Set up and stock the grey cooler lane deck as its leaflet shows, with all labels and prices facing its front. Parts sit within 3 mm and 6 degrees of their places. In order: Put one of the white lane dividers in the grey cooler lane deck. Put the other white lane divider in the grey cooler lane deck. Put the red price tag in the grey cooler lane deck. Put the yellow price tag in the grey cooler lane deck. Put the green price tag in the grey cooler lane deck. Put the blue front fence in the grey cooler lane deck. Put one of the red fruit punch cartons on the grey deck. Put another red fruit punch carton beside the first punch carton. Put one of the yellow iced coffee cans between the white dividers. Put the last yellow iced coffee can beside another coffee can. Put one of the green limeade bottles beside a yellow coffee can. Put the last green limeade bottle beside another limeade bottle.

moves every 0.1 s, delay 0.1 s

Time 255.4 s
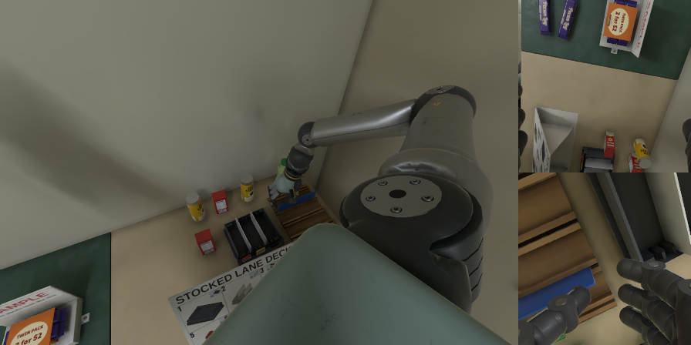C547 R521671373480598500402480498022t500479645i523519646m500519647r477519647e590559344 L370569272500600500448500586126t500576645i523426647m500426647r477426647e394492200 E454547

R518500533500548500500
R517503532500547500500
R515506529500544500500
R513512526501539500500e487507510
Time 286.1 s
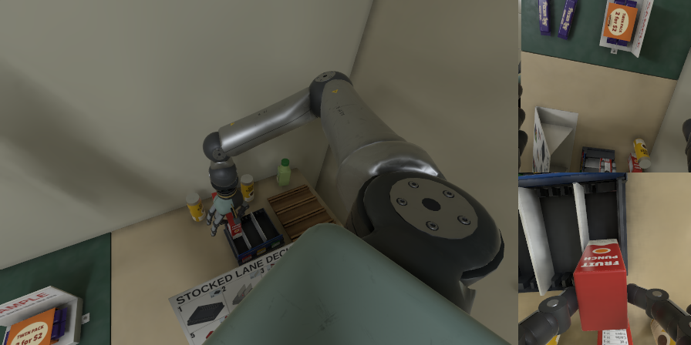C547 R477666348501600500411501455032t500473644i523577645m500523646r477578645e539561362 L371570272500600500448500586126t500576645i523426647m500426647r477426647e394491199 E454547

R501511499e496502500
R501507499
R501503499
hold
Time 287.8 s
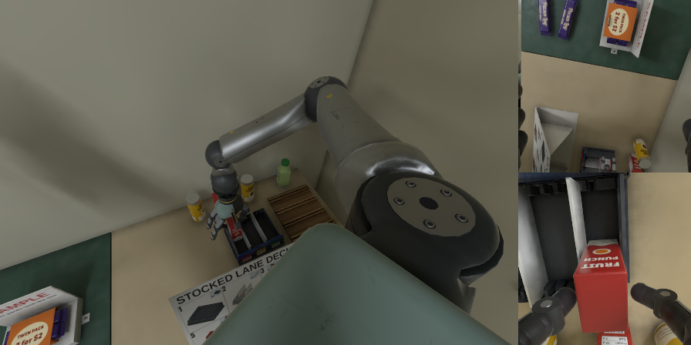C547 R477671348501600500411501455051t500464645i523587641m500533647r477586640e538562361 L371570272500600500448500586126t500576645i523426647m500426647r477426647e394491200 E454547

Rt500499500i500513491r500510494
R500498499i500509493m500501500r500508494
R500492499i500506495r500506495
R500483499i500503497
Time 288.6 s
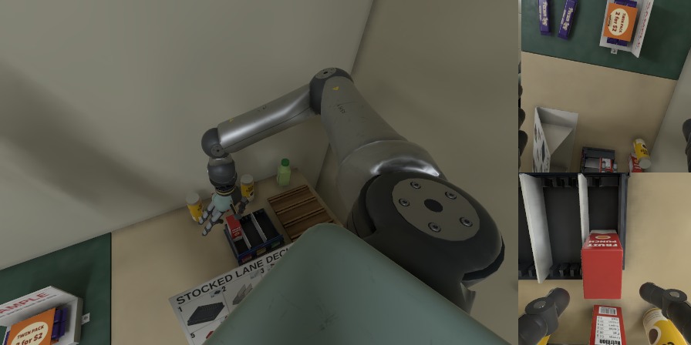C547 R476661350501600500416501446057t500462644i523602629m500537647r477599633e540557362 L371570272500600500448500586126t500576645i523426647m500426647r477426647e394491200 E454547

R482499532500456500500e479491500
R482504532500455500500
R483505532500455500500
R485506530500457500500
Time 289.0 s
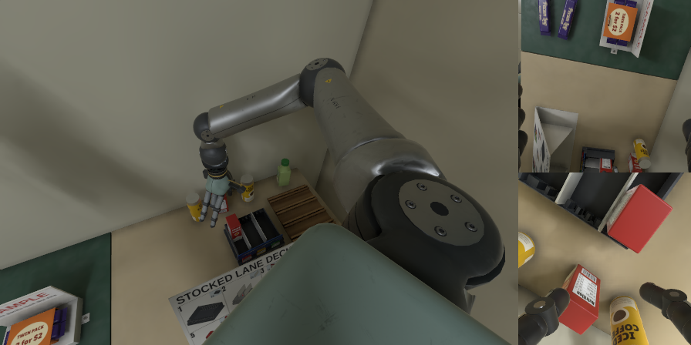C547 R468659364501600500464500407057t500462644i523602629m500537647r477598633e533553362 L371570272500600500448500586126t500576645i523426647m500426647r477426647e394491200 E454547

R486508527501461501500r500504496
R488510523501467501500
R492511515501477500500
R495510508500487500500
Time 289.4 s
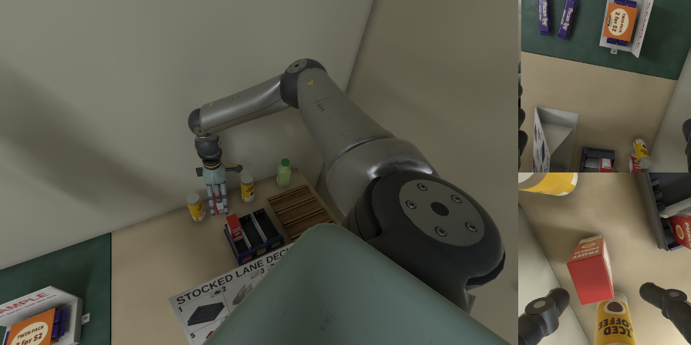C547 R462663377500600500522500402057t500462644i523602629m500537647r477598633e524553361 L371570272500600500448500586126t500576645i523426647m500426647r477426647e394491199 E454547

R499506503500494501500r500504496
R501501500
R501499499501500500500
R501499499
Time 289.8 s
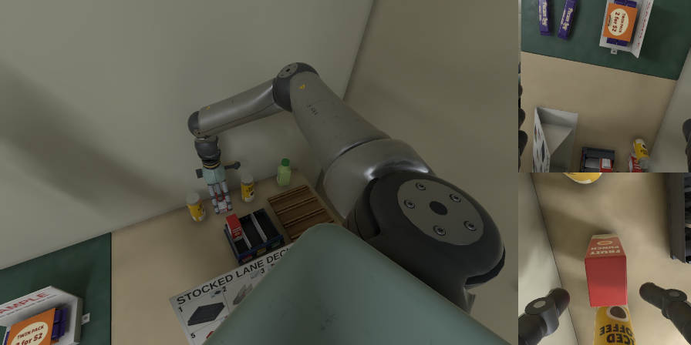C547 R460666379500600500534500406057t500462644i523602629m500537647r477598633e521555360 L371570271500600500448500586126t500576645i523426647m500426647r477426647e394491199 E454547

R501500499t500501501m500498500r500505496e494498499
R500503499t500505501m500495500
R498507500501500500500t500505500
R500512500t500505500m500495500
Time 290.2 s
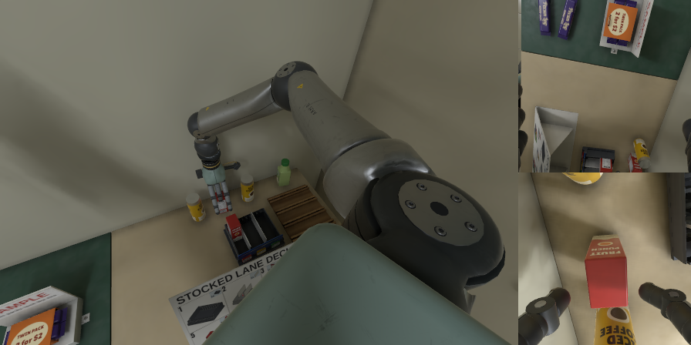C547 R460667379500600500534500406053t500464645i523602629m500534647r477600631e519555360 L371570272500600500448500586126t500576645i523426647m500426647r477426647e394491199 E454547

R501513499t500505500m500495500
R501511499t500505500m500495500
R501509498t500505500m500495500
R501504498t500505500m500499500
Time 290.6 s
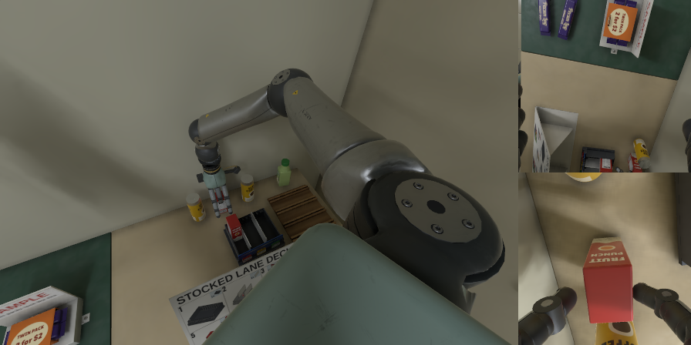C547 R460672379501600501534500406044t500468645i523602629m500530647r477602630e518558359 L371570272500600500448500586126t500576645i523426647m500426647r477426647e394491199 E454547

Rt500505500m500501500
R501499498t500505500
Rt500505500
Rt500505500
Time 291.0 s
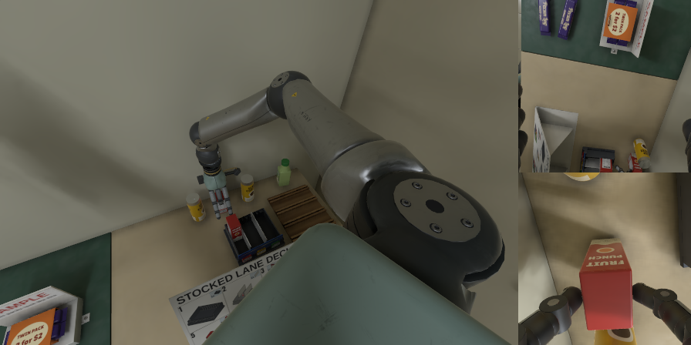C547 R460674379500600501534501406038t500474645i523602629m500529647r477602630e518559359 L371570272500600500448500586126t500576645i523426647m500426647r477426647e394491199 E454547

Rt500502499m500496499
Rt500506498i500498502m500487497r500499501
Rt500511496i500496503m500479494r500496504
R501497498t500515495i500494505m500477493r500493506
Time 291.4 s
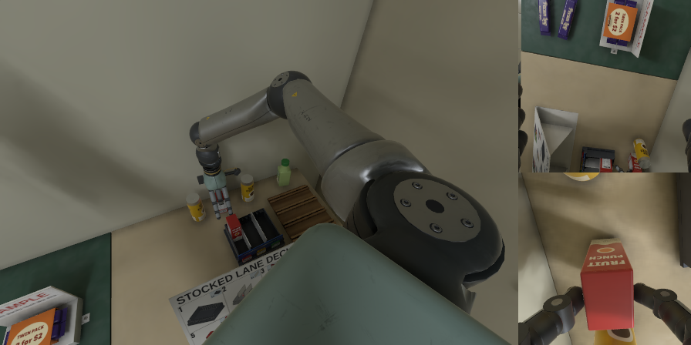C547 R460674379500600501534501406034t500476645i523602629m500528646r477601630e518559359 L371570272500600500448500586126t500576645i523426647m500426647r477426647e394491199 E454547

R501490499t500516495i500494505m500478493r500492506
R500480499i500494505m500478493r500493505
R501466497500502500500i500493505r500494504
R503456493500505500500i500493504r500493504
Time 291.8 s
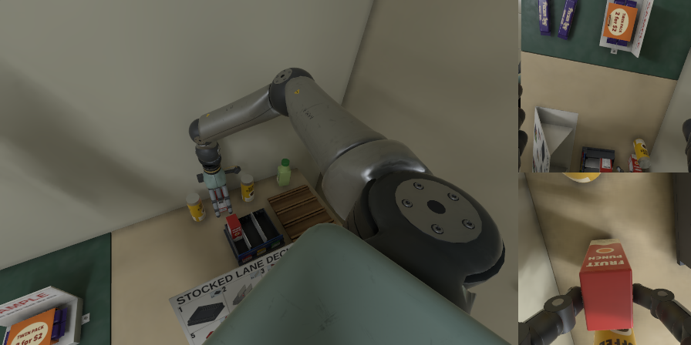C547 R460668379500600501534501406032t500477645i523594635m500527646r477592638e521554360 L371570271500600500448500586126t500576645i523426647m500426647r477426647e395491199 E454547

R508451485500512500500i500493504r500493504
R512452477500520500500i500493504r500493504e521477502
R517457468499529500500i500494503r500493504e523482501
R520463461499535500500i500495503r500494503e526488501
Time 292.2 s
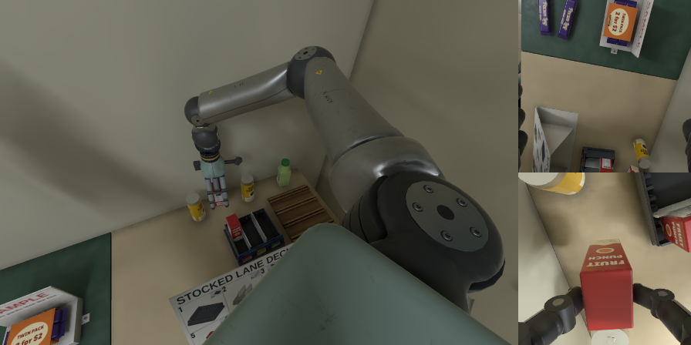C547 R464648371500600501511501401032t500477645i523586640m500527646r477584642e532544361 L371570271500600500448500586126t500576645i523426647m500426647r477426647e394491199 E454547

R521469459499537500500i500495503e521485499
R521472458499538500500e516481497
R522474458499538499500i500495503r500498501e514479496
R521477458499537499500e513484497
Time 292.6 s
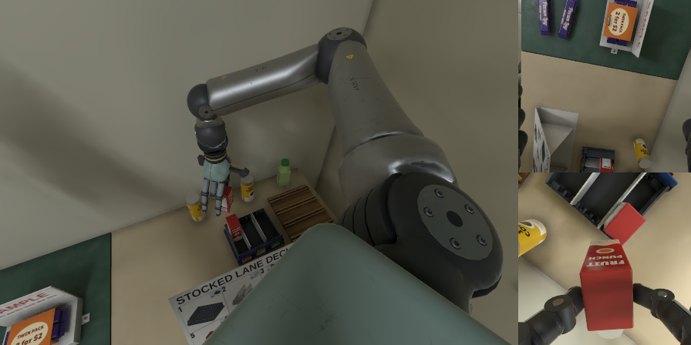C547 R472636356500600501462501407032t500477645i523581643m500527646r477580644e540539361 L371570272500600500448500586126t500576645i523426647m500426647r477426647e394491199 E454547

R521487459499536500500e512500499
R520500462499533500500
R516520470499527500500
R510536480499518500500
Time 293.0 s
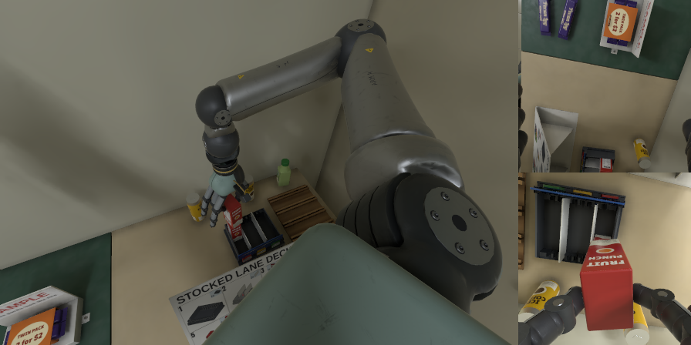C547 R482632338500600501417500444032t500477645i523578645m500527646r477578645e546539361 L371570272500600500448500586126t500576645i523426647m500426647r477426647e394491200 E454547

R505540489499509500500
R503536496
R501527498
R501520498500500500500e493508501
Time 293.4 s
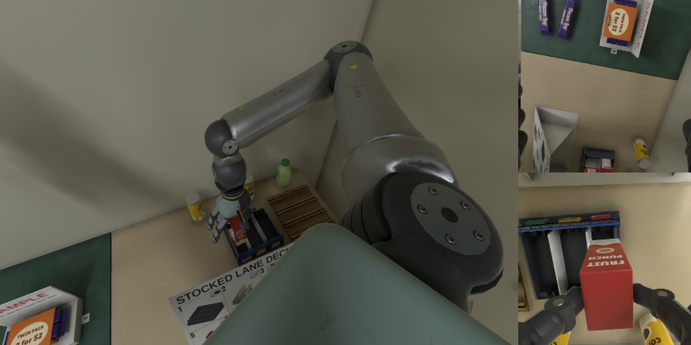C547 R484648334500600500411500455032t500477645i523578645m500527646r477578645e544546361 L371570272500600500448500586126t500576645i523426647m500426647r477426647e394491200 E454547

R501511498
R501504499
R501501499
hold
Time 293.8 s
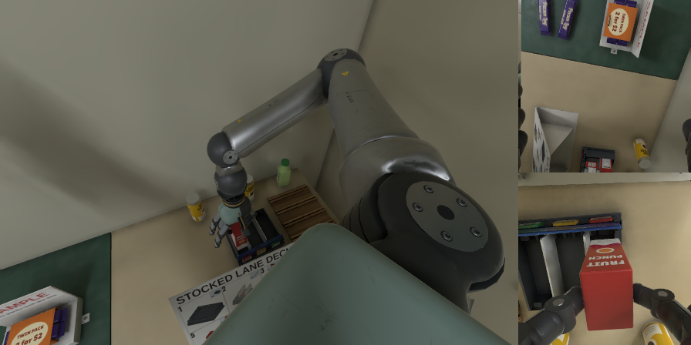C547 R484654334500600500411500455032t500477645i523578645m500527646r477578645e542549362 L371570272500600500448500586126t500576645i523426647m500426647r477426647e394491200 E454547

R500499499
hold
hold
hold
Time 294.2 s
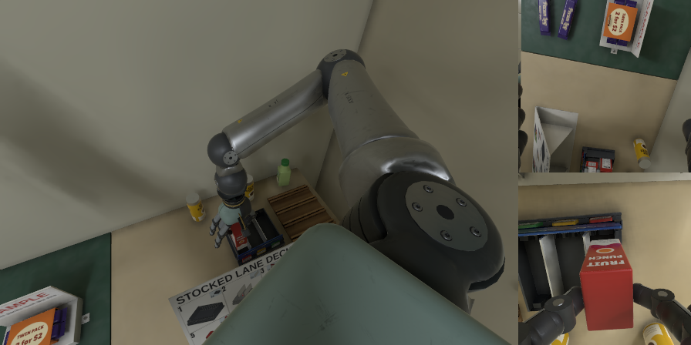C547 R484654334500600500411500455032t500477645i523578645m500527646r477578645e542549362 L371570272500600500448500586126t500576645i523426647m500426647r477426647e394491199 E454547

hold
R501501502
R502505505499501501500
R502507504
R501507501
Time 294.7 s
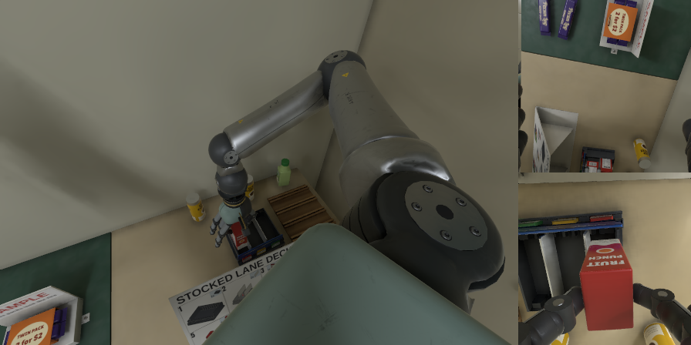C547 R484656335500600499410499456032t500477645i523578645m500527646r477578645e544551362 L371570272500600500448500586126t500576645i523426647m500426647r477426647e394491200 E454547

R501507500
R502508500
R502508500
R501509500
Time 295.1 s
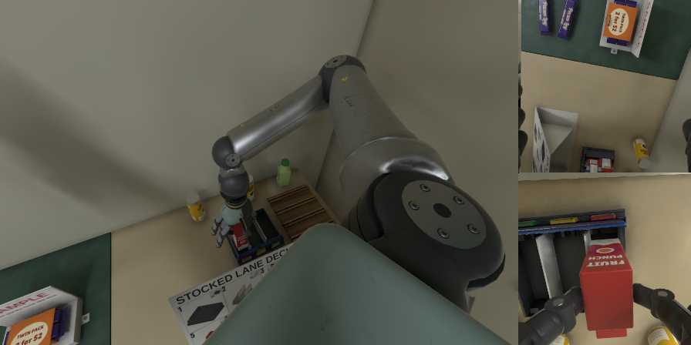C547 R485660336500600498410499455032t500477645i523578645m500527646r477578645e544553362 L371570272500600500448500586126t500576645i523426647m500426647r477426647e394491200 E454547

R500512500
R500514499
R500514499
R501513499
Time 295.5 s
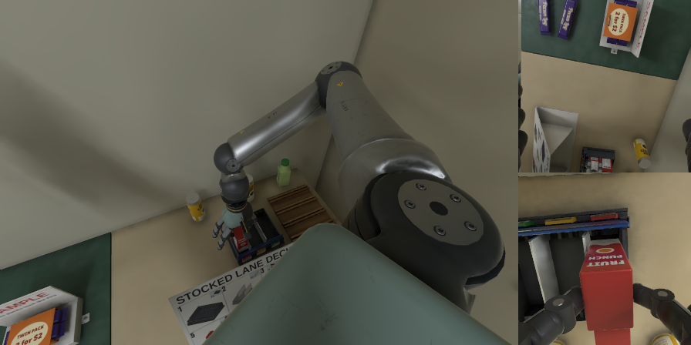C547 R484666336500600498411499455032t500477645i523578645m500527646r477578645e542556362 L371570272500600500448500586126t500576645i523426647m500426647r477426647e394491199 E454547

R501511498
R500508498
R500503499
hold
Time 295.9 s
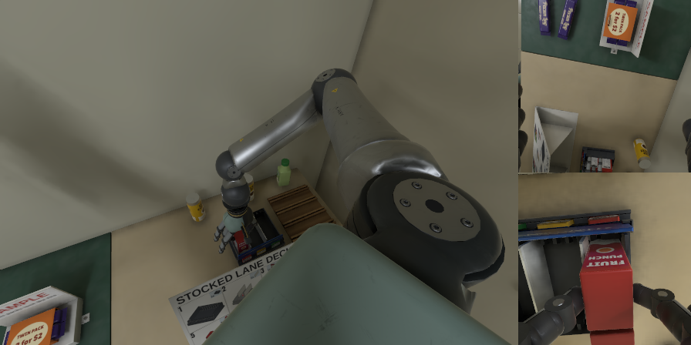C547 R484671336500600498411499455032t500477645i523578645m500527646r477578645e541559362 L371570272500600500448500586126t500576645i523426647m500426647r477426647e394491199 E454547

hold
R501500499t500511496m500482495
Rt500504499m500494499
Rt500499500m500501500
hold
Rt500499500
Rt500499500m500500499
Rt500497500m500502500
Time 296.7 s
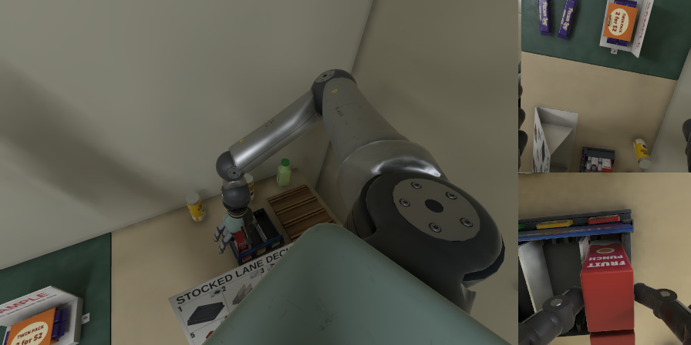C547 R484671336499600498410499455037t500475645i523578645m500530646r477578645e541559362 L371570272500600500448500586126t500576645i523426647m500426647r477426647e394491200 E454547

Rt500490500i500508496m500506500r500508496
Rt500487500i500514492m500510500r500514492
Rt500486500i500516491m500511500r500515491
Rt500487500i500515490m500511500r500513491
Ri500512491m500507500r500512491
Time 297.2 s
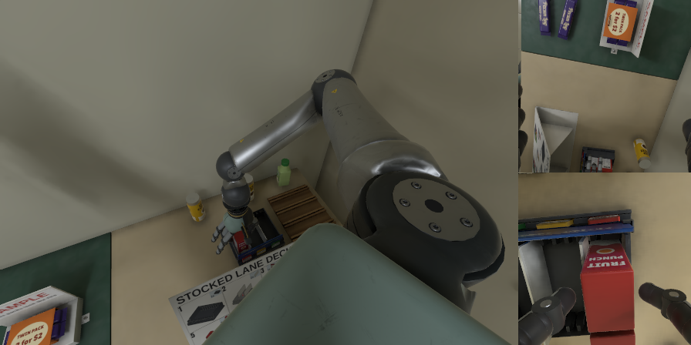C547 R484671336499600498410499455059t500463645i523592637m500539647r477591638e541559362 L371570272500600500448500586126t500576645i523426647m500426647r477426647e394491200 E454547

Rm500503500r500509493
Ri500505496m500499500
R500498499m500499500e494495500
R500491499r500501499e497493500
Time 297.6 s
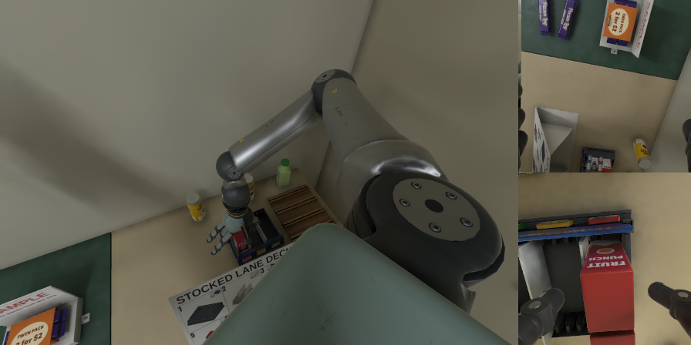C547 R484671336499600498410499455070t500456645i523601630m500544647r477601630e541559362 L371570272500600500448500586126t500576645i523426647m500426647r477426647e394491200 E454547

R501482500500499500500r500501499
R501471505500493499500
R501464512499485499500
R501472525498472498500
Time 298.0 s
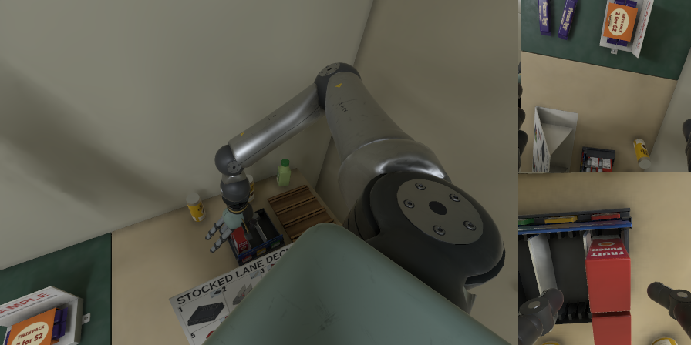C547 R484662338500600498414499448069t500456645i523602629m500543647r477602629e545552362 L371570272500600500448500586126t500576645i523426647m500426647r477426647e394492200 E454547

R503485536498460497500e499486499
R502493542498454496500e491487500
R501496543498452496500e485488500
R502498541499453495500
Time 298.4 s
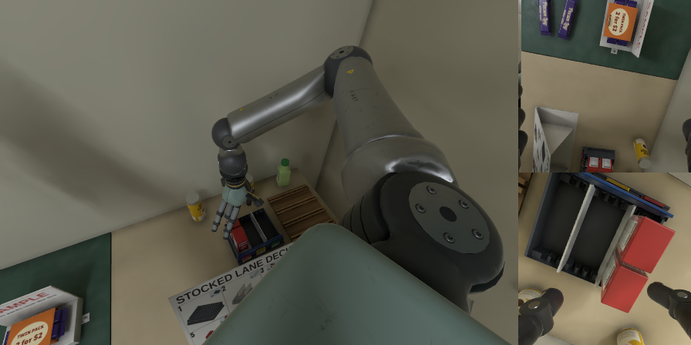C547 R485655352505600497451499413069t500456645i523602629m500543647r477603629e544547362 L371569272500600500448500586126t500576645i523426647m500426647r477426647e394491200 E454547

R502497540500452495500
R502497540501452496500e486499500
R503497540502453496500e490500500
R504499538503455496500e493501500
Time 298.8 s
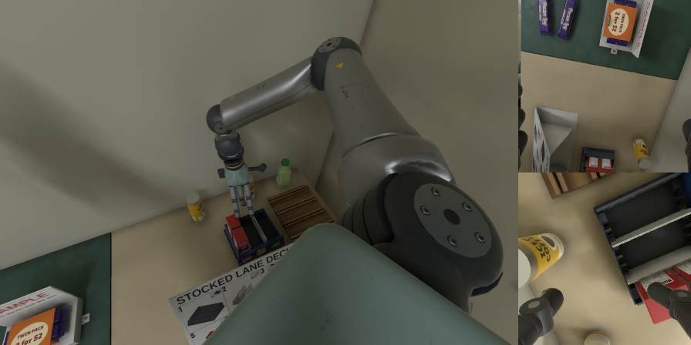C547 R486655373513599503530499405069t500456645i523602629m500543647r477603629e538544362 L371570272500600500448500586126t500576645i523426647m500426647r477426647e394491199 E454547

R502500536503457497500e498504500
R502503532503461498500e504511501
R503505528503466498500e508513501
R503507519503476499500e504514501
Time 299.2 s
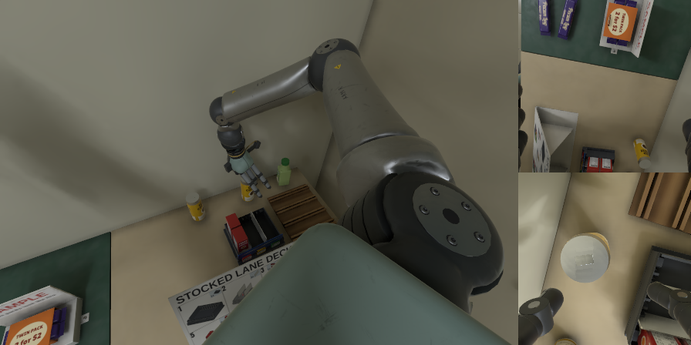C547 R487656389511598515580500440069t500456645i523602629m500543647r477603629e540547362 L371569272500600500448500586126t500576645i523426647m500426647r477426647e394491199 E454547

R502509511502485499500e503512501
R501505504e498505500 Le500500505
R500502500501498500500
hold
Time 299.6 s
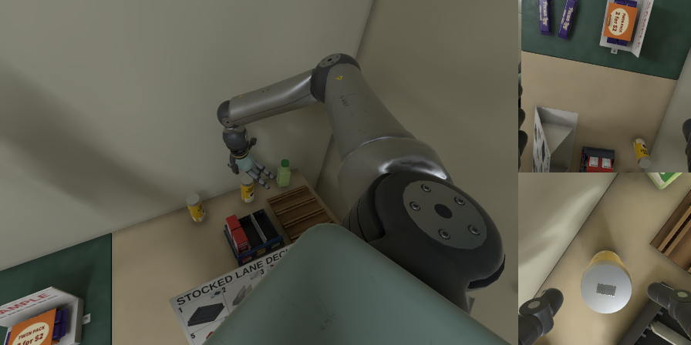C547 R487660394509598518590500456069t500456645i523602629m500543647r477603629e541551362 L371570272500600500448500586126t500576645i523426647m500426647r477426647e394492199 E454547

hold
hold
hold
R500499498
R500499497
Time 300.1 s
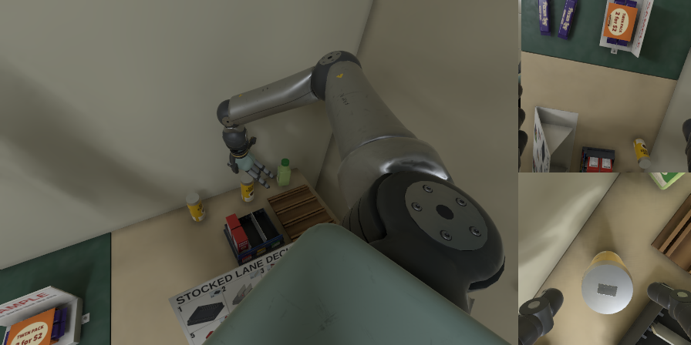C547 R487659394509598519590500457069t500456645i523602629m500543647r477603629e541550362 L371569272500600500448500586126t500576645i523426647m500426647r477426647e394491199 E454547

hold
hold
hold
R501505499t500503500m500496500
R501513498t500505500m500495500
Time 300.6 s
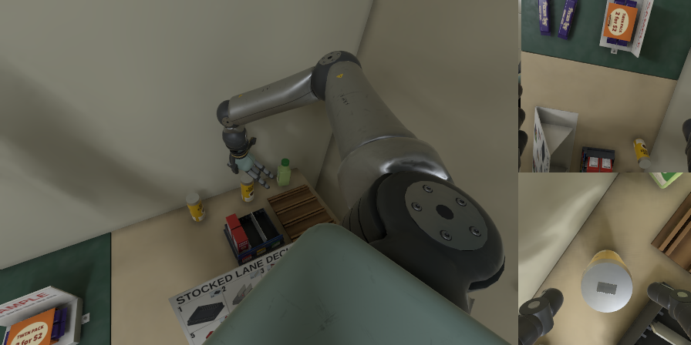C547 R487659393509598519590500457069t500456645i523602629m500543647r477603629e541550362 L371570272500600500448500586126t500576645i523426647m500426647r477426647e394491199 E454547

R501516497500501501500m500495500
R501514498t500505500m500495500
R501507499t500505500m500495500
Rt500505500m500495500
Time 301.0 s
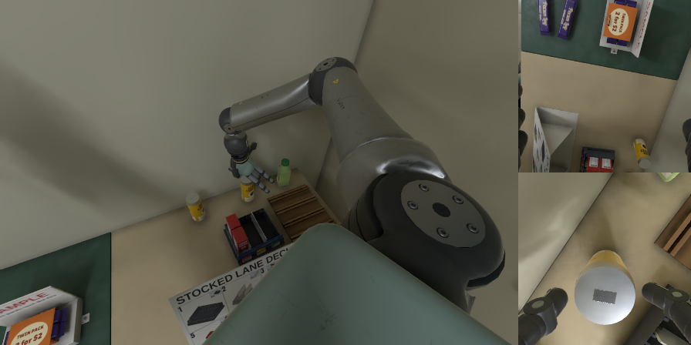C547 R488666393509598519590500456059t500461645i523602629m500537647r477603629e540554362 L371570272500600500448500586126t500576645i523426647m500426647r477426647e394491199 E454547

Rt500505500m500495500
Rt500505500m500495500
Rt500505500m500495500
Rt500505500m500495500
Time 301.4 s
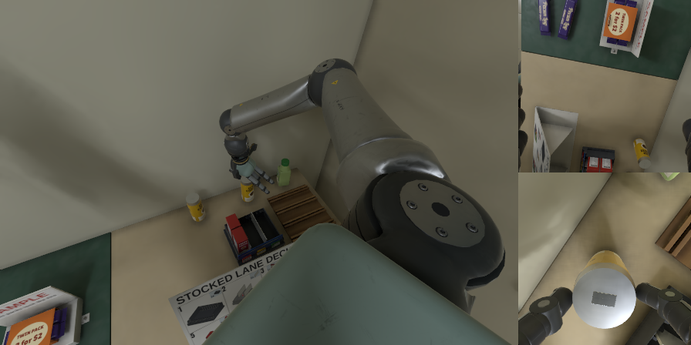C547 R488666393509598519590501456046t500467645i523602629m500531647r477603629e540554362 L371569272500600500448500586126t500576645i523426647m500426647r477426647e394491199 E454547

Rt500501500m500499500
Rt500507499i500499501m500489498r500498502
Rt500513497i500496504m500479494r500494505
Rt500518495i500493506m500473491
Ri500493506r500494505
Rt500519495i500493505m500473491r500494505
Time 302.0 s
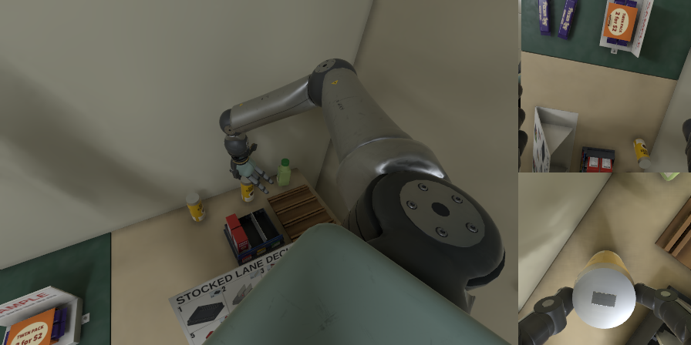C547 R488666393509598519590501456043t500469645i523597634m500529646r477597634e540554362 L371569272500600500448500586126t500576645i523426647m500426647r477426647e394491199 E454547

R500498498i500493505r500493505
R500490498r500493505
R500479498i500494504r500494504
R500465495500501500500i500495503r500494504
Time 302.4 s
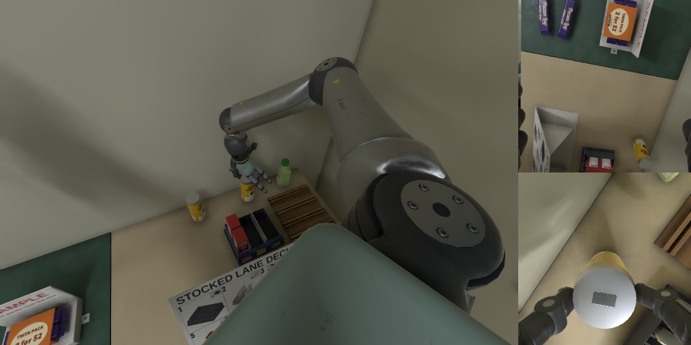C547 R488662393509598519590501456043t500469645i523590639m500529646r477589640e541552362 L371570272500600500448500586126t500576645i523426647m500426647r477426647e394491199 E454547

R500455489500503500500
R501456474500507500500i500497502
R502464458499511500500i500497502r500499500e504483498
R502477446499515499500e496485499
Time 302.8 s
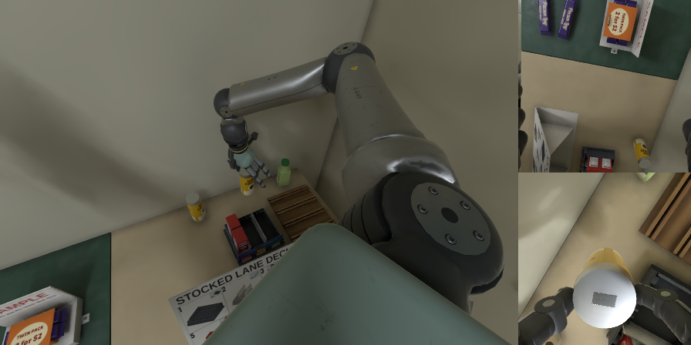C547 R488644382510598518585501448043t500469645i523585642m500529646r477585642e546544361 L371569271500600500448500586126t500576645i523426647m500426647r477426647e394491199 E454547

R502489440500517499500i500499500e488489500
R501499446500515499500r500497501e483492500
R501504456499513499500r500496502e482494500
R502507468499509500500i500498501r500495502e482495499
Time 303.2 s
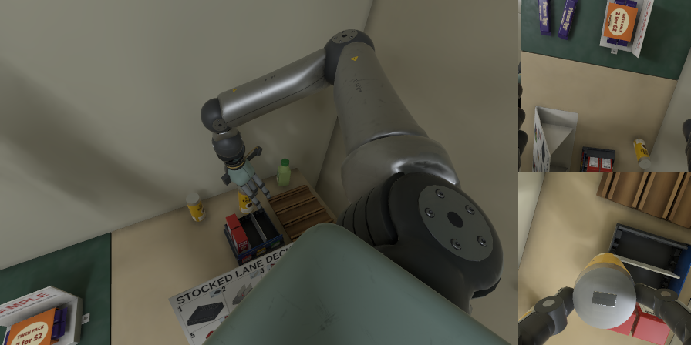C547 R489643361515598515571500430043t500469645i523584643m500529646r477582643e542540361 L371569272500600500448500586126t500576645i523426647m500426647r477426647e394491200 E454547

R502508479499506500500i500496502r500495502e487498500
R502506488
R501503494500501500500
R500501497
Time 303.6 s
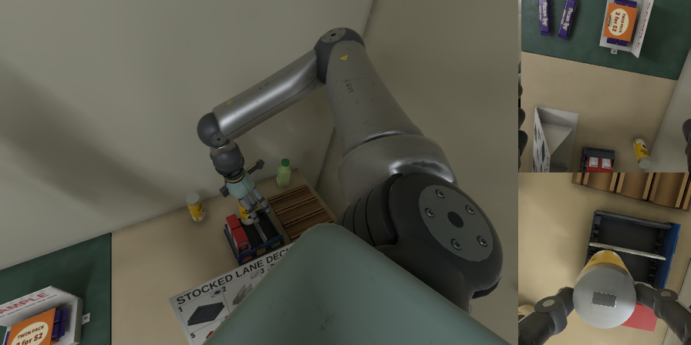C547 R489647355516598514567500426043t500469645i523580644m500529646r477578645e538540361 L371570272500600500448500586126t500576645i523426647m500426647r477426647e394491199 E454547

hold
R500498498i500498500
hold
hold
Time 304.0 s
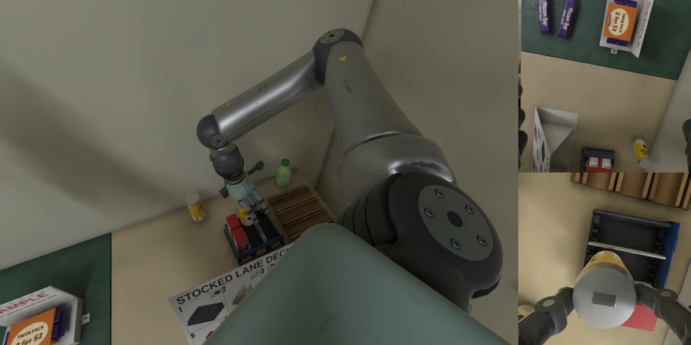C547 R489647354516598514567500426043t500469645i523578645m500529646r477578645e538540361 L371570272500600500448500586126t500576645i523426647m500426647r477426647e394491199 E454547

hold
hold
R501504498500502500500
R501510498500503500500
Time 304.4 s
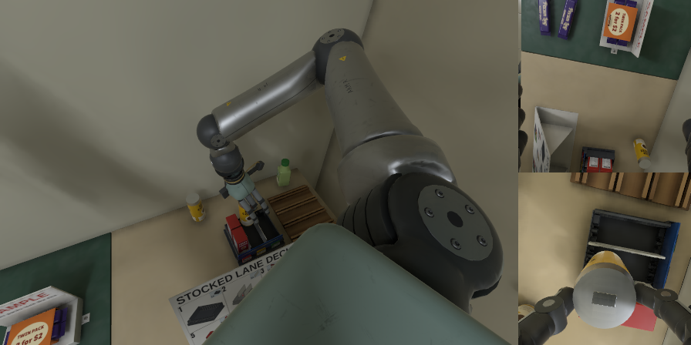C547 R489648354516598514566500425043t500469645i523578644m500529646r477578645e538541361 L371570272500600500448500586126t500576645i523426647m500426647r477426647e394491199 E454547

R501514498
R501516498
R500517498
R500517499
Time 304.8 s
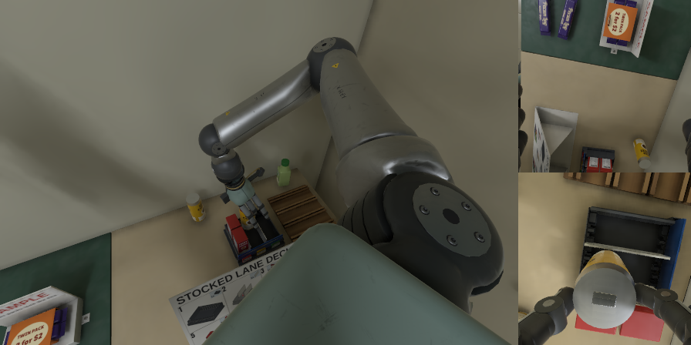C547 R489654354516598513565500424043t500469645i523578644m500529646r477578645e536544361 L371570272500600500448500586126t500576645i523426647m500426647r477426647e394491199 E454547

R501516498
R501514498
R501511499
R500507499
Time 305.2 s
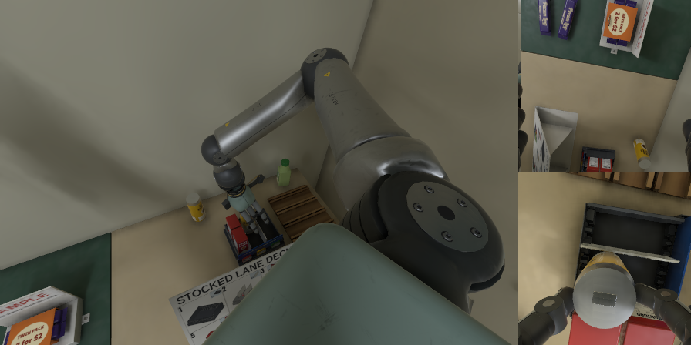C547 R489662354516598513565500424043t500469645i523578644m500529646r477578645e534549362 L371570272500600500448500586126t500576645i523426647m500426647r477426647e394491199 E454547

R500503498
hold
hold
hold
Rt500514496m500479494
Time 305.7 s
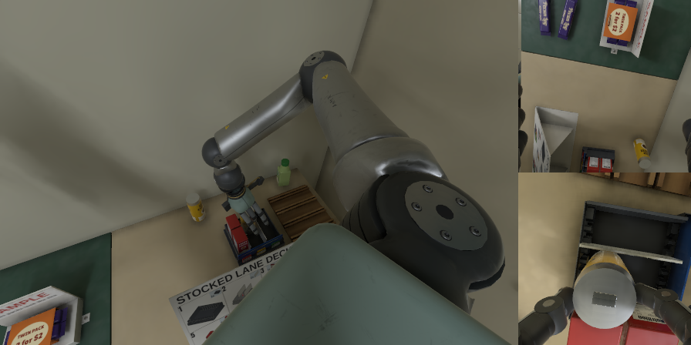C547 R489663354516598514565500424043t500469645i523578644m500529646r477578645e533550362 L371570272500600500448500586126t500576645i523426647m500426647r477426647e394491200 E454547

R501500499t500505499m500493499
Rt500499500m500500501
Rm500501500
Rt500499500
Rt500499500m500500499
Rt500497500i500502499m500502500r500502499
Rt500493500i500509496m500507500r500509495
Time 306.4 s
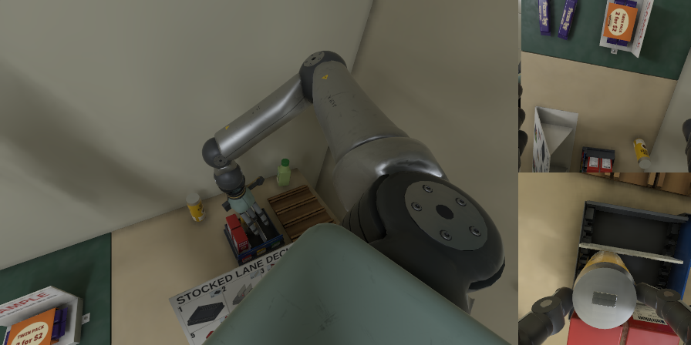C547 R489663354516598513565500424047t500467645i523578644m500532647r477578645e534550362 L371570272500600500448500586126t500576645i523426647m500426647r477426647e394491200 E454547

Rt500490500i500516491m500510500r500517491
Rt500490500m500509500r500516490
Ri500513492r500513491
Ri500509493r500509493
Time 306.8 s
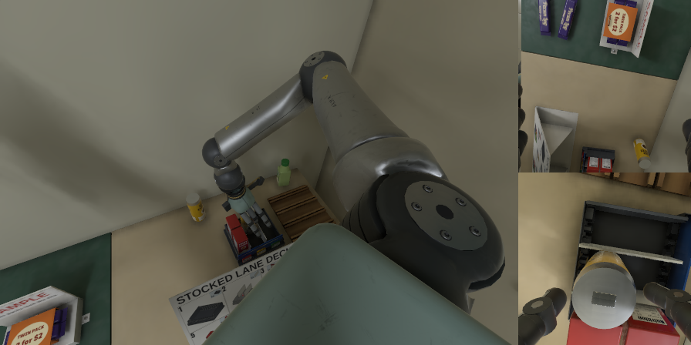C547 R489663354516598513565500424066t500458645i523592637m500541647r477594636e534550362 L371570272500600500448500586126t500576645i523426647m500426647r477426647e394491200 E454547

R500498500t500499500i500508494r500507494
R500491500e497493499
R499482499500501500500r500502498
R494471500500504501500
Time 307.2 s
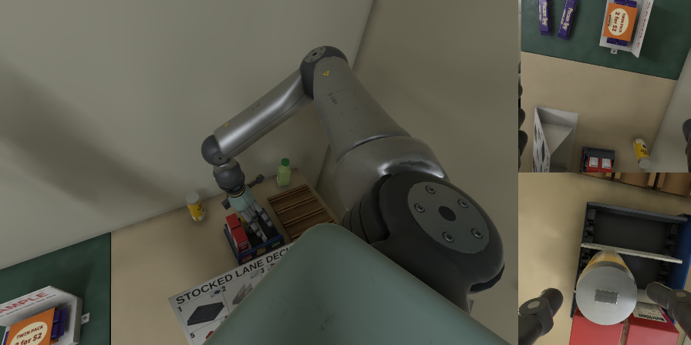C547 R489658354516598513565500424069t500456645i523602629m500542647r477601630e534546362 L371569272500600500449500586126t500576645i523426647m500426647r477426647e395491200 E454547

R485465504499508502500
R469477510498517503500
R452493515497527504500
R443502517497531505500
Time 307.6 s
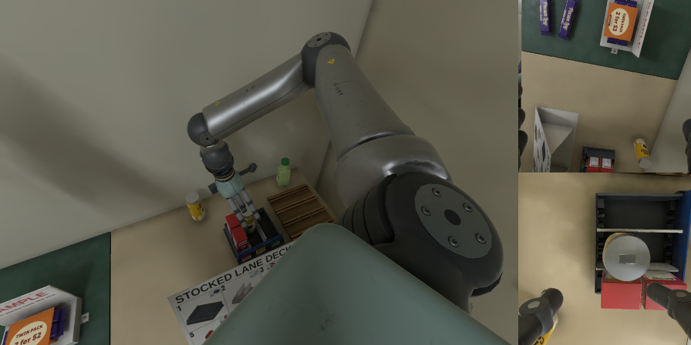C547 R475649358514599507543500410069t500456645i523602629m500542647r477602629e528543361 L371568272500600501448500586126t500576645i523426647m500426647r477426647e394491200 E454547

R442505518498531506500e461510495
R446506517499530507500e463510493
R448506515500529507500
R455509512501526506500
